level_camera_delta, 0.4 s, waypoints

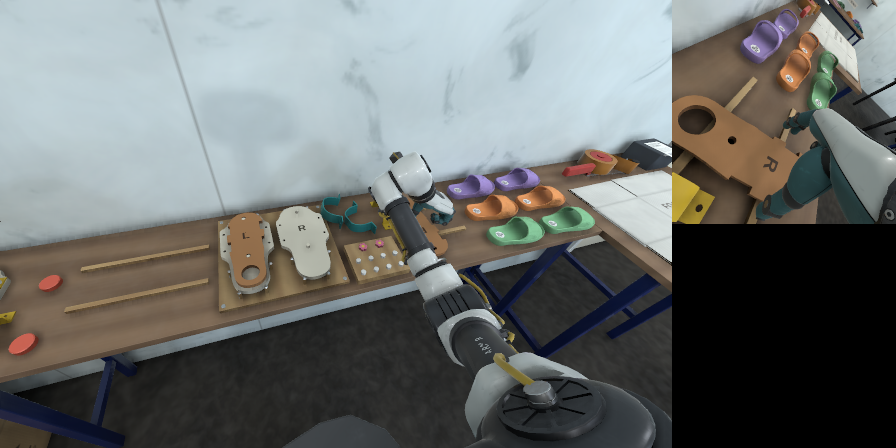R 276 542 558, 0 100 -1, 96 0 30, 96, tips 15 -13 123, 24 106 124, 7 106 125, -10 41 66, -21 39 59. Base. Head -30 40. Camera 583, 3 71 71, 100 -5 0

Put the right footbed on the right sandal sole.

R499526498501501499500t500500500i500500500m500500500r500500500l500500500 B500500500 E501500
